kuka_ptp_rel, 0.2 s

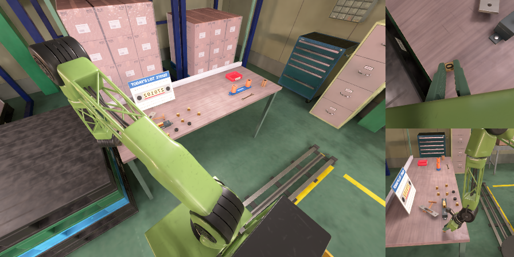R joints -16 58 119 -130 38 -4, 850 104 35, 55 -33 -76, -51 -86 0, 18. Torso joints 816. Base. Camera 2 145 886, 53 -42 -73, -62 -78 0

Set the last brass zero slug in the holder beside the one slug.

PTP_REL {A1 0.50, A2 -1.21, A3 0.03, A4 5.10, A5 -0.08, A6 -2.60}
GRIP(9.8)
